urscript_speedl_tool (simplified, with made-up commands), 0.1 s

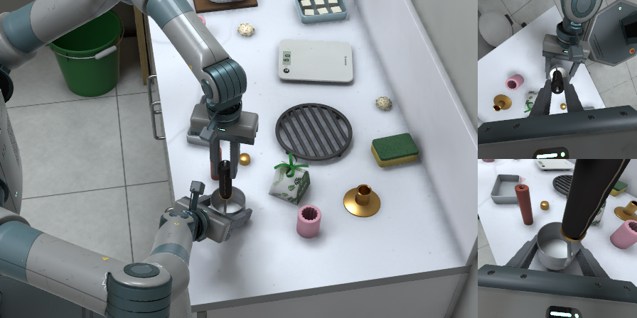R -11 1470 1126, 42 58 70, 86 0 -52, 79. L -21 1292 1088, 0 100 0, -98 0 22, 26. Camera 1495, 0 76 65, 100 -1 0

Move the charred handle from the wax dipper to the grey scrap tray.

right: speedl(in_tool([0.000, 0.000, 0.000, 0.00, 0.00, 0.00]), a=5)
right: rq_move(117)
left: speedl(in_tool([-0.002, 0.001, -0.134, 0.00, 0.00, 0.00]), a=5)
left: rq_move(255)
